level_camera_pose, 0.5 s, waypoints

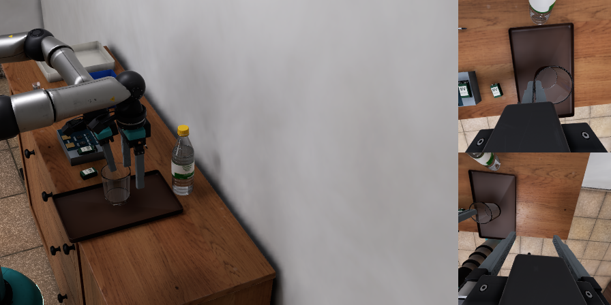R -180 900 1191, 0 100 0, 45 0 -89, 80. L -271 1043 1407, 18 98 3, 44 -5 -90, 4. Camera 1160, 3 57 82, 100 -5 0
R455725548500600500545500411080 L432761602518598503544495410004

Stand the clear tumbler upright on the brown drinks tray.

L432767601518598503544495411000
